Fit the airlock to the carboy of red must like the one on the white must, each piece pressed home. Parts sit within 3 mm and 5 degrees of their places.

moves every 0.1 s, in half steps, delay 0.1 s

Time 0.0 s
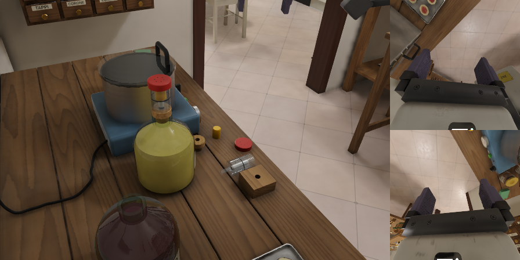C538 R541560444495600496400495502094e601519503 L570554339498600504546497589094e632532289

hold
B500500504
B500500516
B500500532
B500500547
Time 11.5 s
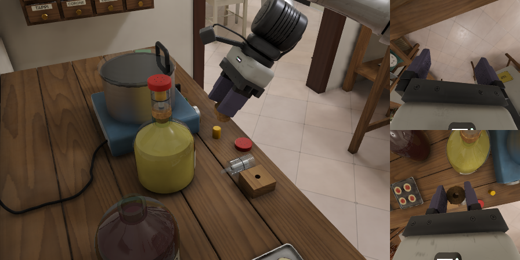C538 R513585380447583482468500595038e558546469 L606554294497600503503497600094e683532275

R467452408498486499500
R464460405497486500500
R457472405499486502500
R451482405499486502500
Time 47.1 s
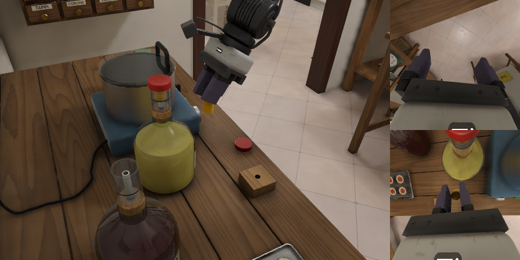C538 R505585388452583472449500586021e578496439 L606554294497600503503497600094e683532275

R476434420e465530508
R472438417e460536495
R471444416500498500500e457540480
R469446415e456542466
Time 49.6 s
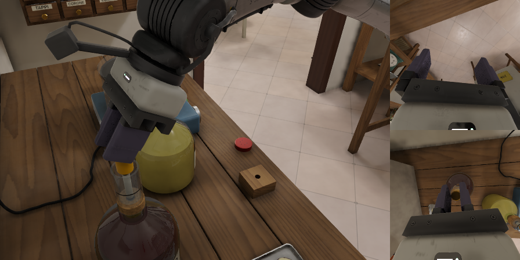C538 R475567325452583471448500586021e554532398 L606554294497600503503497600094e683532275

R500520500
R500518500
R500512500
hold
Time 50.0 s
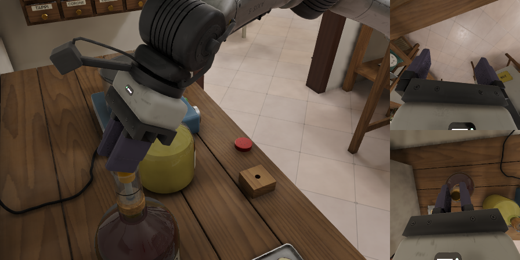C538 R476571325452583471448500586021e553532398 L606554294497600503503497600094e683532275

hold
hold
R500500500499500502525
hold
R499500502500500500500
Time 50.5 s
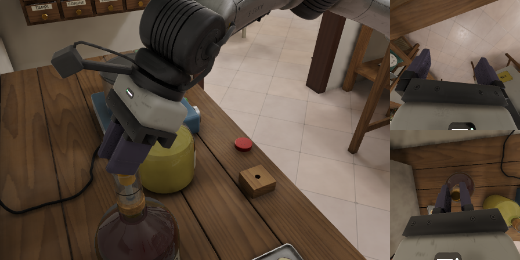C538 R476571325452583471448500586021e553533399 L606554294497600503503497600094e683532275

hold
hold
hold
hold
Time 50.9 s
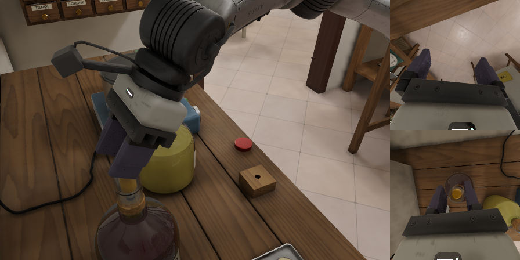C538 R475571325452583471448500586044e553533399 L606554294497600503503497600094e683532275

hold
hold
hold
R512484510500500500521
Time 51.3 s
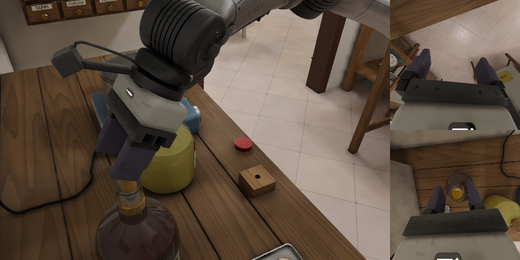C538 R475571325452583471448500586046e553533399 L606554294497600503503497600094e683532275

R527472527
R542476553
R555494574501502498500
R563512584501504498500e508466613
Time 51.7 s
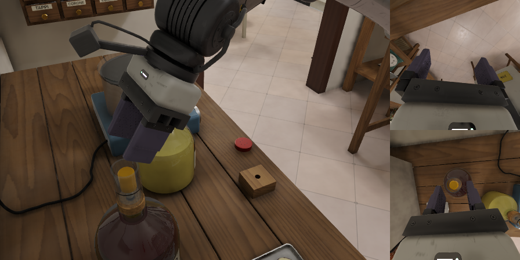C538 R481567331452583471448500586048e554526409 L606554294497600503503497600094e683532275

R562526585501504498500
R559536585500504497500
R558540584501506496500
R558544584503506497500
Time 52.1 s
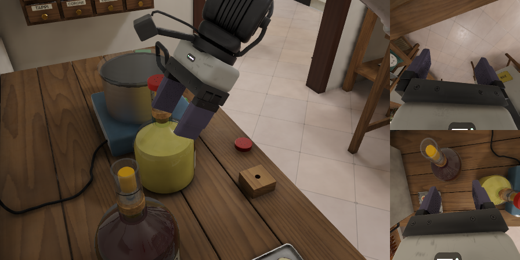C538 R494572350451583472451500587067e556520433 L606554294497600503503497600094e683532275

R556546583503506497500
R553550583503506497500e510534591
R552552582501506498500
R550556581501506498500
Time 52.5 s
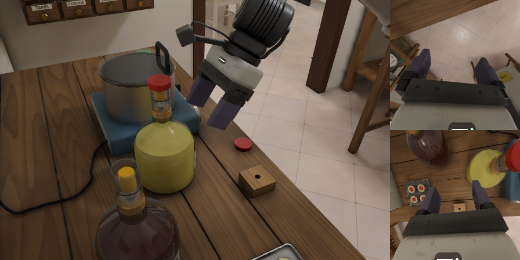C538 R506581368452584475455500589067e559524453 L606554294497600503503497600094e683532275

R549556579503506497500
R547558575503506497500e517564579
R547560572e529534565
R544564573501504498500e537496549
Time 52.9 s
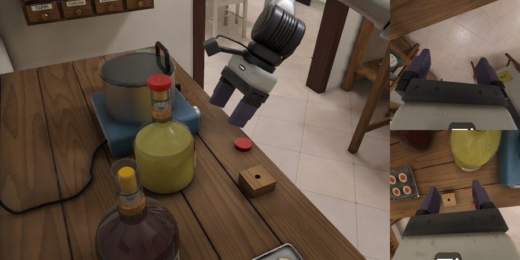C538 R517594385452585478458500591067e562538472 L606554294497600503503497600094e683532275

R542566574503506497500e541474539
R541570573503506497500e535474527
R538576570501506498500e527482520
R531578560501506498500
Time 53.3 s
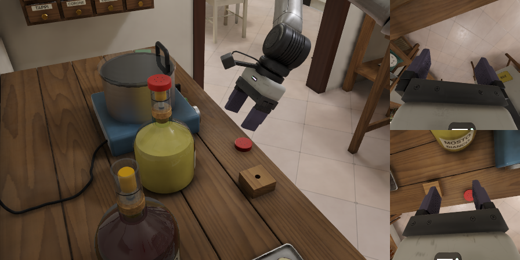C538 R527608400452585480461500592067e570535481 L606554294497600503503497600094e683532275

R523576548
R514562530
R504542514
R498526506
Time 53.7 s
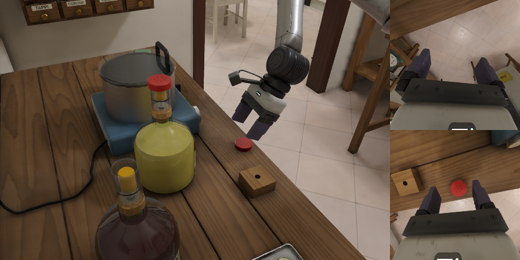C538 R532624411452586481464500593067e572537484 L606554294497600503503497600094e683532275

R497516503
hold
R500502500
hold
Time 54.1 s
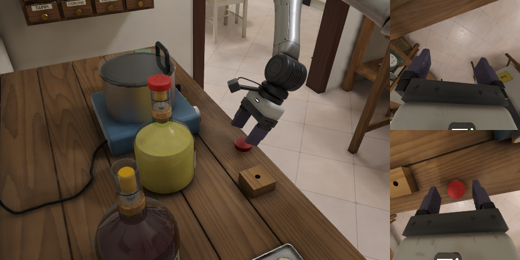C538 R532628412452586481464500593067e570539484 L606554294497600503503497600094e683532275

hold
R495518496
R491534495
R493534496
R494524498
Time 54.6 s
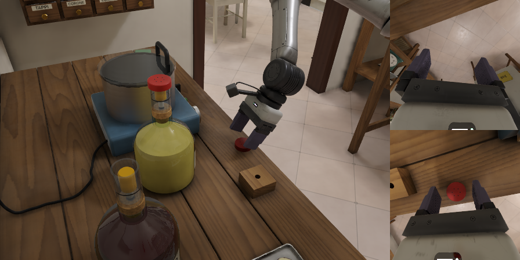C538 R531632411452586482464500593067e569543483 L606554294497600503503497600094e683532275

hold
hold
R500500500
hold
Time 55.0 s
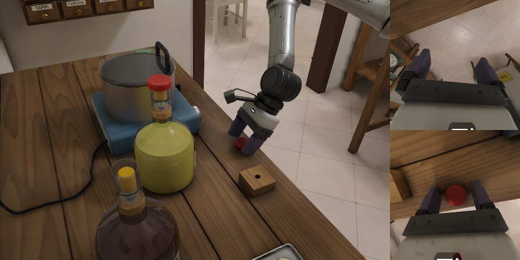C538 R530635411452586481464500593067e567546483 L606554294497600503503497600094e683532275

R500500500500500500464
hold
hold
hold
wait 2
